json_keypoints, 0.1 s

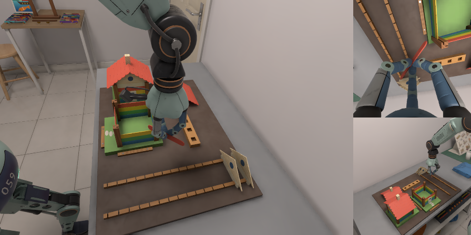R 492 -37 960, 0 -1 -100, 72 70 0, 0, tips 0 -8 145, 5 4 145, -5 4 145. Base. Camera 409 -334 1320, 25 67 -70, 96 -27 8
{"arm": {"points": [491.8, -36.0, 1079.6, 484.9, -43.8, 959.6, 499.2, -29.8, 959.6], "thumb": [0.0, -7.8, 145.5], "index": [4.9, 4.2, 144.9], "middle": [-5.3, 4.1, 144.7]}, "base": [0.0, 0.0, 0.000]}

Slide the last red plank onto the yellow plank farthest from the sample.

{"arm": {"points": [477.7, -18.4, 1079.5, 464.4, -37.8, 959.6, 491.6, -0.5, 959.4], "thumb": [0.0, 15.1, 130.5], "index": [-20.8, -12.1, 121.1], "middle": [20.2, -11.7, 122.0]}}
